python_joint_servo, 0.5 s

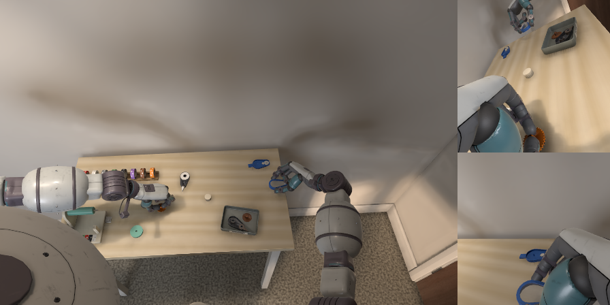R joints 37 31 -21 68 90 -66 -16, 712 -230 48, -28 66 -70, 92 39 0, 18, tips 24 29 153, 22 87 155, 8 46 85. L joints 58 62 -86 114 48 -32 14, 506 193 20, 0 0 -100, -65 76 0, 0, tips 24 -45 133, 27 -70 135, 9 -56 79. Torso joints 557. Base. Camera 45 -230 1171, 56 17 -82, 27 -96 -1
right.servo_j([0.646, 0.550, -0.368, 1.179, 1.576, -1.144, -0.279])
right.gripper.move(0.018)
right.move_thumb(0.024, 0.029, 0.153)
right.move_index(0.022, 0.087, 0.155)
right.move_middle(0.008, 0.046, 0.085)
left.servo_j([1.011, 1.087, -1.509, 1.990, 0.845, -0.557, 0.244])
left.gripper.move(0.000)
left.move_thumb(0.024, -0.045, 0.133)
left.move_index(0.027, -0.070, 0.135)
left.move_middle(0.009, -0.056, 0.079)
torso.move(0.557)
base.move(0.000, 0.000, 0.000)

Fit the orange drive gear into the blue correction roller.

right.servo_j([0.644, 0.550, -0.368, 1.180, 1.576, -1.144, -0.279])
right.gripper.move(0.003)
right.move_thumb(0.026, 0.064, 0.142)
right.move_index(0.029, 0.050, 0.142)
right.move_middle(0.008, 0.047, 0.085)
left.servo_j([1.060, 0.879, -1.443, 1.878, 0.792, -0.718, 0.398])
left.move_thumb(0.024, -0.047, 0.132)
left.move_index(0.027, -0.068, 0.134)
left.move_middle(0.009, -0.055, 0.084)
